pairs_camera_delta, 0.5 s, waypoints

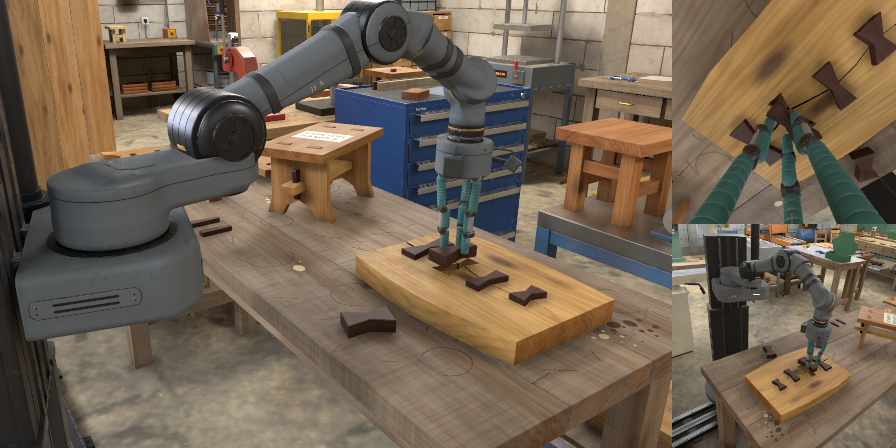R 229 35 1193, -1 94 34, 54 29 -79, 30. Base. Camera 534, 0 -94 -35

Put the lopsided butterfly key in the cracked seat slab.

position x=+6 y=+9 z=+3 rotation rx=+0.0 ry=-0.2 rz=-0.3 grip=-10 | base forward=+0 left=+1 turn_left=+0.0
